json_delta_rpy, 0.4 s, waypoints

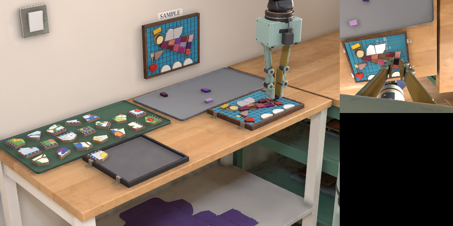R 511 -126 55, 0 0 -100, -26 -97 0, 20. Camera -598 1236 723, 71 -58 -39, -64 -76 -2

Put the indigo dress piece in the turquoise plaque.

{"arm": {"position": {"x": 1.2, "y": 0.4, "z": -3.8}, "rotation": {"roll": -0.2, "pitch": 0.1, "yaw": 0.2}, "grip": 0.09}}
